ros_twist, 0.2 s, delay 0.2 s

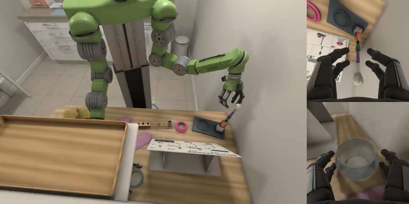R 653 -183 838, 57 68 -45, 77 -64 0, 115, tips 18 -65 147, 18 65 147, -18 65 147, -18 -65 147. L 499 448 1060, 43 -4 -90, 11 99 1, 42, tips 18 29 146, 18 -29 147, -18 -29 147, -18 29 147. Base. Camera 795 -89 1706, -57 16 -81, 31 95 -3

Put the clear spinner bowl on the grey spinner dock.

right_twist: {linear: {x: 0.000, y: 0.000, z: 0.000}, angular: {x: 0.00, y: 0.00, z: 0.00}}
right_gripper: {position: 0.108}
right_thumb: {thumb_x: 0.000, thumb_y: 0.030, thumb_z: 0.000}
right_index: {index_x: 0.000, index_y: -0.022, index_z: 0.000}
right_middle: {middle_x: 0.000, middle_y: -0.027, middle_z: -0.003}
right_ring: {ring_x: 0.000, ring_y: 0.027, ring_z: 0.001}
left_twist: {linear: {x: 0.000, y: 0.000, z: 0.000}, angular: {x: 0.00, y: 0.00, z: 0.00}}
left_gripper: {position: 0.042}
left_thumb: {thumb_x: 0.000, thumb_y: 0.000, thumb_z: 0.000}
left_index: {index_x: 0.000, index_y: 0.000, index_z: 0.000}
left_middle: {middle_x: 0.000, middle_y: 0.000, middle_z: 0.000}
left_ring: {ring_x: 0.000, ring_y: 0.000, ring_z: 0.000}
cmd_vel: {linear: {x: 0.000, y: 0.000}, angular: {z: 0.00}}
